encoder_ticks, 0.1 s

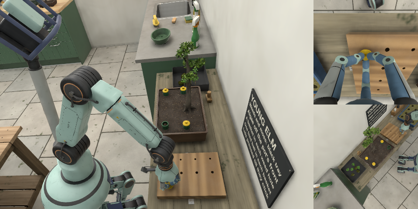R joints 47 14 117 12 42 -84, 270 -304 57, 0 -1 -100, 87 49 0, 7, tips 0 -12 146, 10 6 146, -9 6 146. Torso joints 160. Base. Camera 118 -694 911, 28 68 -68, 87 -47 -12
2583,2203,3377,2184,2527,1088,7,0,-12,146,10,6,146,-9,6,146,160,0,0,2048

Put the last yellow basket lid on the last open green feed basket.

2589,2171,3360,2175,2575,1095,0,0,3,137,-9,-6,133,10,-6,133,160,0,0,2048
